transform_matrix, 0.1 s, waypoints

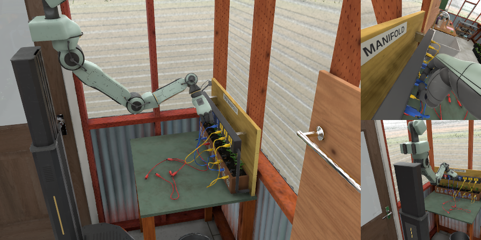R 775 -18 264, 32 8 -94, -3 -99 -9, 0, tips 19 43 128, 24 67 132, 8 54 76, -13 52 68. Base. Camera 287 -1622 1121, 17 88 -45, 98 -20 -2
matrix: 0.946 -0.033 0.323 0.775 -0.062 -0.995 0.079 -0.018 0.319 -0.095 -0.943 0.264; gripper: 0.000; thumb: 0.019 0.043 0.128; index: 0.024 0.067 0.132; middle: 0.008 0.054 0.076; ring: -0.013 0.052 0.068
base: 0.000 0.000 0.000

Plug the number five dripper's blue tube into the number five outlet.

matrix: 0.946 -0.026 0.323 0.785 -0.057 -0.995 0.087 -0.018 0.319 -0.101 -0.942 0.266; thumb: 0.025 0.065 0.115; index: 0.030 0.044 0.115; middle: 0.008 0.054 0.077
